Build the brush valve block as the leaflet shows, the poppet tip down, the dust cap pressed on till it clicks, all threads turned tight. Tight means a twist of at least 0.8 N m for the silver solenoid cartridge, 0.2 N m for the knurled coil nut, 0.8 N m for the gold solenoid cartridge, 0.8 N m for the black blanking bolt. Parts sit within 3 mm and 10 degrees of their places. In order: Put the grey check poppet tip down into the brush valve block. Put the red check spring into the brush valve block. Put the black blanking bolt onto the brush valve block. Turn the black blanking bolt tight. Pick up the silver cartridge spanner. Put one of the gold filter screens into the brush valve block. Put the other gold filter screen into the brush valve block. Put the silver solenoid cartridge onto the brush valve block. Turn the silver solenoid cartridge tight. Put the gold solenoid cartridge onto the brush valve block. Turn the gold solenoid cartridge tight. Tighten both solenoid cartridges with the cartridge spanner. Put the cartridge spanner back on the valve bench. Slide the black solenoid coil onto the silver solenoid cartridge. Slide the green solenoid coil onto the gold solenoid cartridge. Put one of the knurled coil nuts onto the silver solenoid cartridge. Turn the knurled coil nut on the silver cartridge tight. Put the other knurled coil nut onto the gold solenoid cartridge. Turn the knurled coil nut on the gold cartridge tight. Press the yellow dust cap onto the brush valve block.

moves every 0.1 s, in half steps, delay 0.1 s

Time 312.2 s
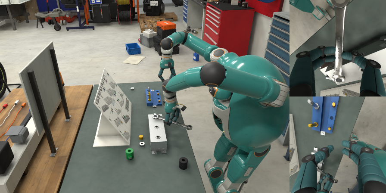C530 R528665588500600499594500534020t500481645i512518646m488518646e562617654 L530693515509599511441514421013t500517630i512487631m488488631e560596455

L492500491500506500500
hold
hold
L492498491499506502500
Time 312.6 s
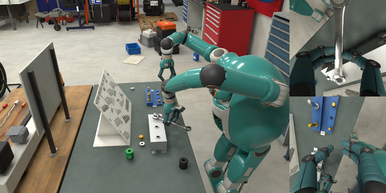C530 R528665588500600499594500534020t500481645i512518646m488518646e562617654 L530693514510599511437515424013t500517630i512487631m488487631e560597453

L490498486499512502500
L488498486499516502500
L486498485499516502500
Li500514492
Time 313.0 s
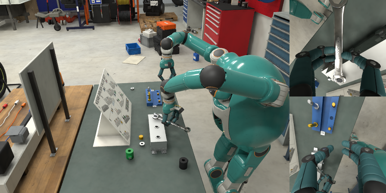C530 R528665588500600499594500534020t500481645i512518646m488518646e562617654 L529693512511599510430514430013t500517630i512486632m488487631e560599453

hold
hold
L498498499499494502500
L503498503499486502500
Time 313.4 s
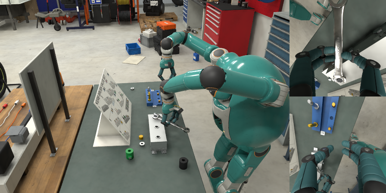C530 R528665588500600499594500534020t500481645i512518646m488518646e562617654 L528693512510599510430514430013t500517630i512486632m488487631e560599452

L503498503500488500500
L504498499
L508500496
L510500495
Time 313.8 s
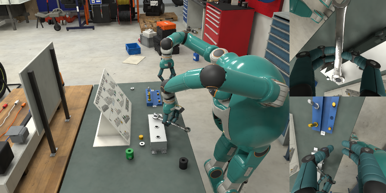C530 R528665588500600499594500534020t500481645i512518646m488518646e562617654 L529693512510599510435514426012t500517630i512487631m488487631e560598453

hold
hold
hold
R491522501 L509498497
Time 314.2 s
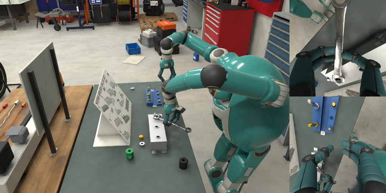C530 R528665588500600499594500534020t500481645i512518646m488518646e562617654 L530693512510599510435514426012t500517630i512487631m488487631e561597452

R480546502 L518498491
R469570505 L523500488
R460584506 L524500491
R460588506 L522498490
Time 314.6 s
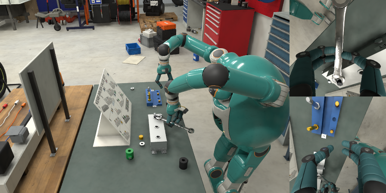C530 R522679589501600499594499534020t500481645i512518646m488518646e560623654 L535693510510599510435514425012t500517630i512487631m488487631e562595450

R465582506 L519498491
R473564504 L514498494
R485546501 L508496494
R494524500 L505478485
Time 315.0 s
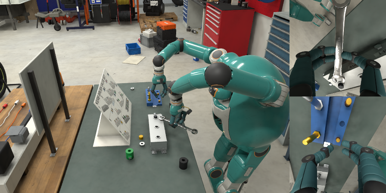C530 R516693590501600499594499534020t500481645i512518646m488518646e557629653 L538693509510599510435514426012t500517630i512487631m488487631e563594448

L501462469
R500500500 L497468436
L495486402
L494494379
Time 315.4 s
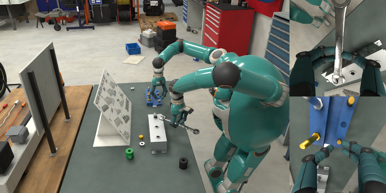C530 R516695590500600499594500534020t500481645i512518646m488518646e557631652 L538687498510599510435514425013t500517630i512487631m488487631e568591441

L494494368500500500500
L496494367e560510423
L496496367e562510431
L496494369e559514439
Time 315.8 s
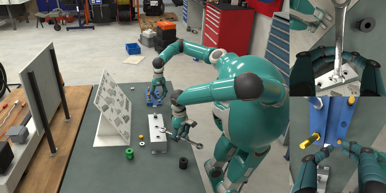C530 R516695590500600499594500534020t500481645i512518646m488518646e557631653 L537686466510599511435515426012t500517630i512487631m488487631e584594419

L492494365e559516445
L494496366e552518456
L495494370e544514466
L496496379
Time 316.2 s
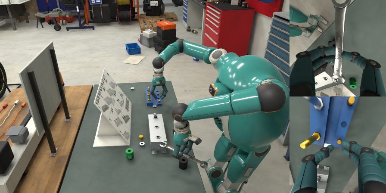C530 R516695590500600499594500534020t500481645i512518646m488518646e557630653 L535685437510599511435515426012t500517630i512487631m488487631e595598409

L495496391
L494494412499500502500
L498496439
L499498470
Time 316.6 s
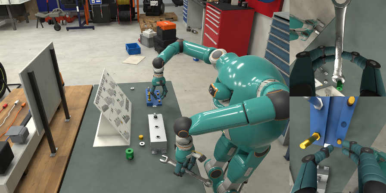C530 R516695590500600499594500534020t500481645i512518646m488518646e557631653 L535684418510599511435515426012t500517630i512487631m488487631e599601405

hold
hold
hold
R501512504
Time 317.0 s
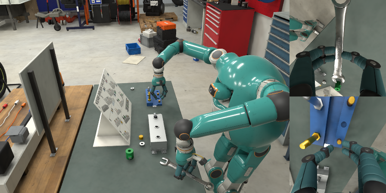C530 R516695590500600499594500534020t500481645i512518646m488518646e557631653 L534684417510599511435514426012t500517630i512487631m488487631e599601405

R499524508501500503500
R499530508
R499526502
R500516500
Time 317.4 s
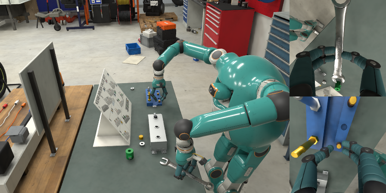C530 R515701591499600500594501534020t500481645i512518646m488518646e557633653 L534684417509599511435514426012t500517630i512487631m488487631e599601405

hold
hold
hold
Rt500505500i500496500m500496500
hold
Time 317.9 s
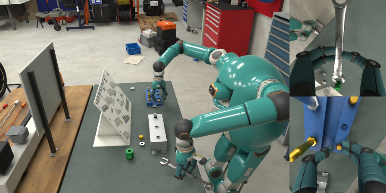C530 R516701591499600500594501534019t500482645i512517646m488517646e557633653 L534684417509599511435514426012t500517630i512487631m488487631e599601405

Rt500505500i500496500m500496500
Rt500505500i500495500m500495500
Rt500505500
Rt500505500i500495500m500495500
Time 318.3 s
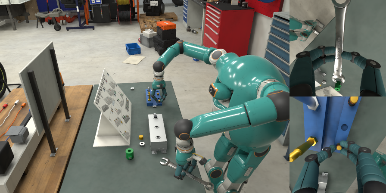C530 R516701591499600500594501534008t500488645i512513646m488513646e557633653 L534684417509599511435514426012t500517630i512487631m488487631e599601405

Rt500501500i500495500m500495500
Rt500502499i500499499m500499499
Rt500505497i500497498m500497498
Rt500507497
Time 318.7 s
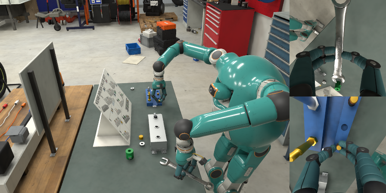C530 R516701591499600500594501534005t500489645i512511646m488511647e557633653 L534684417509599511435514426012t500517630i512487631m488487631e599601405

Rm500496499
Ri500497499
Rm500495498
hold
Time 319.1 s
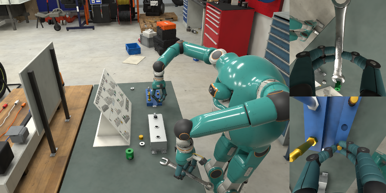C530 R515701591499600500594501534004t500490645i512511646m488511647e557633653 L534684417509599511435514426012t500517630i512487631m488487631e599601405

hold
R500480500
R501458496
R505454478500498500500
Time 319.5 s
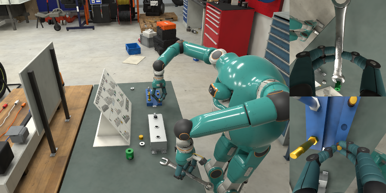C530 R516697591499600500594501534004t500490645i512511646m488511646e557631653 L534684417509599511435514426012t500517630i512487631m488487631e599601405

R509462457501496498500
R515472427501494498500e456506461
R521480400500490500500e439514441
R523484381500488500500e429522421
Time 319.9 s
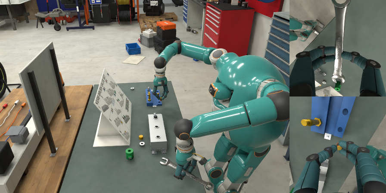C530 R519690576499600500592501539004t500490645i512511646m488511646e548632645 L534684417509599511435514426012t500517630i512487631m488487631e599601405

R518484376501488498500e425524405
R511480371500488500500e428516391
R508482370500488500500e436510383
R503482371498488499500 Lt500487492i500514491
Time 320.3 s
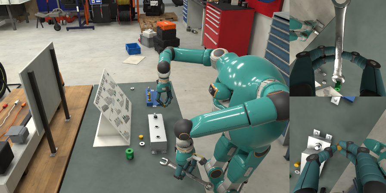C530 R521687552500600500589500546004t500490645i512511646m488511646e536636628 L534684417510599511435514426012t500517630i512487631m488487631e599601405

R497480371498488499500
R489486371500486500500
R480490370497486501500
R472494371497488501500
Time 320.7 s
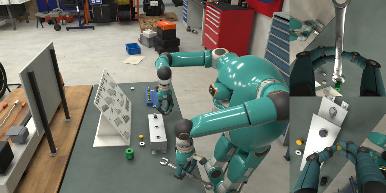C530 R520684523500600501584499555004t500490645i512511646m488511646e527636600 L534684417509599511435514426012t500517630i512487631m488487631e599601405

R464494375497488501500
R462496383497488501500
R464498396497490501500
R469498419499494502500
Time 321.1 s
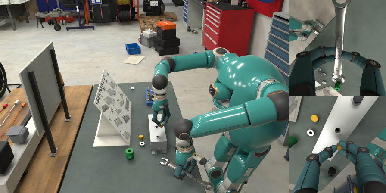C530 R512683494501600500578499562004t500490645i512511646m488511646e529632566 L534684417509599511435514426012t500517630i512487631m488487631e599601405

R478498445499496504500
R488500473
R496500492497498501500
R497500501
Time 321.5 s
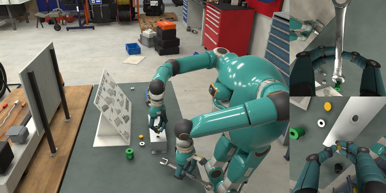C530 R509682486500600500577500564004t500490645i512511646m488511646e532631557 L534684417509599511435514426012t500517630i512487631m488487631e599601405

hold
hold
hold
R497512497501500498500
R495524494501500496500
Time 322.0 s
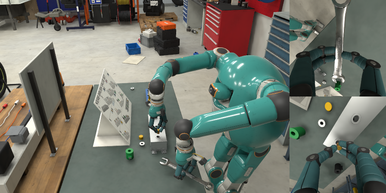C530 R509682487500600500577500564004t500490645i512511646m488511646e532631558 L534684417509599511435514426012t500517630i512487631m488487631e599601405

R499526496501500496500
R501520498
R500516500
R500514500
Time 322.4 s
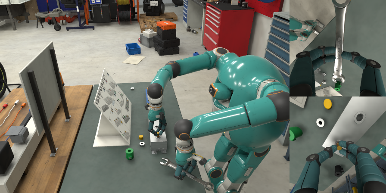C530 R509688486502600500576498564004t500490645i512511646m488511646e533634556 L534684417509599511435514426012t500517630i512487631m488487631e599601405

R500510500
hold
Rt500504499i500496499m500495498
hold
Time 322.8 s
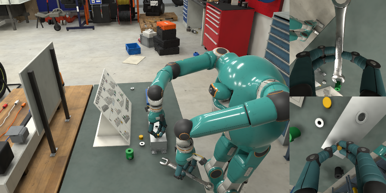C530 R509689486502600500576498564004t500490645i512511646m488511646e533635556 L534684417509599511435514426012t500517630i512487631m488487631e599601405

Rt500503499i500497499m500496499
Rt500501500i500499500m500499500
Rt500500499i500501500m500501500
Rt500498500i500503500m500502500
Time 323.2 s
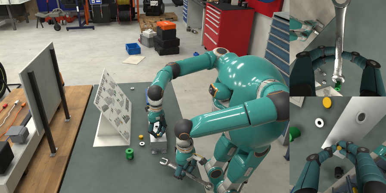C530 R509689486502600500576498564004t500490646i512510646m488511647e533635556 L534684417509599511435514426012t500517630i512487631m488487631e599601405

Rt500497500i500504500m500504500
Rt500496500i500505500m500505500
Rt500494500i500505500m500505500
Rm500503500
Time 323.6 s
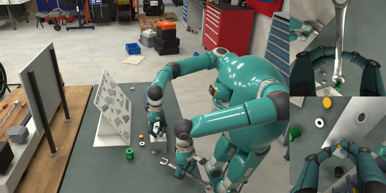C530 R509689486502600500576498564013t500486646i512515647m488516647e533635556 L534684417509599511435514426012t500517630i512487631m488487631e599601405

Rm500501500
hold
hold
hold
R503480511500502500500t500499500
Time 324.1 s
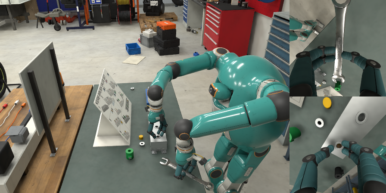C530 R509689486502600500576498564019t500482646i512517647m488518647e533635556 L534684417509599511435514426012t500517630i512487631m488487631e599601405

R508462528500504500500m500501500
R516470562500508500500
R527492594501514498500
R530506617501518498500
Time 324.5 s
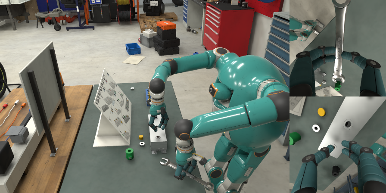C530 R512684498502600500580499559020t500481646i512518647m488518647e528633571 L534684417509599511435514426012t500517630i512487631m488487631e599601405

R534508626500518500500
R530508629502518501500
R528508631503518499500
R523510631501520498500
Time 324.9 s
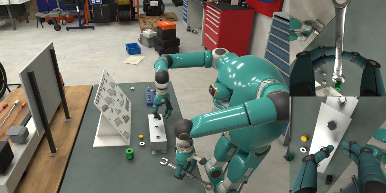C530 R518686526500600500588500548020t500481646i512518647m488518647e527636600 L534684417509599511435514426012t500517630i512487631m488487631e599601405

R517510631501520498500
R510510633501518498500
R506512634501518498500
R501512630503520499500
